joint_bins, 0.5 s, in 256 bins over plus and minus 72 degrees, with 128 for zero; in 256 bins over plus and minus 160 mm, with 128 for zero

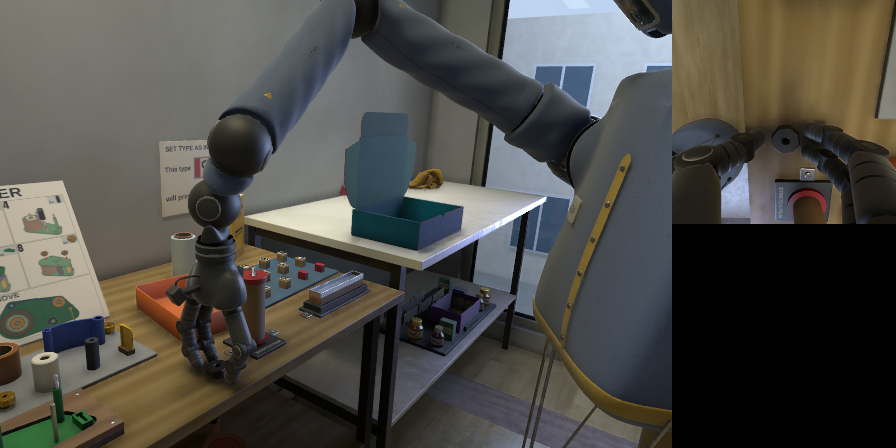R joints 120 0 -130 100 -46 24 -142, 721 119 26, 0 0 -100, 86 -51 0, 47, tips 0 -35 176, 15 35 178, -15 34 178. Torso joints 477. Camera 460 765 438, 12 -96 -25, -99 -14 5

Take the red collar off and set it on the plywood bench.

138 133 132 131 124 136 128 108 128 123 128 128 133 128 128 132 128 128
